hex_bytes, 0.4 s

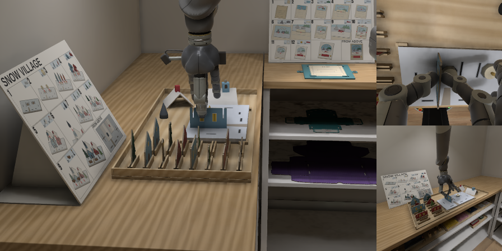R 28 452 1556, 2 100 8, 12 -8 99, 2, tips 0 -13 175, 30 100 175, 0 12 178, -30 108 170. Base. Camera 531, -1 31 95, 100 2 0

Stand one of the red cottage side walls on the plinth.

7FE7FD7F7800800800EBE8007D480D80092773A8008237FF8008A977C800800800
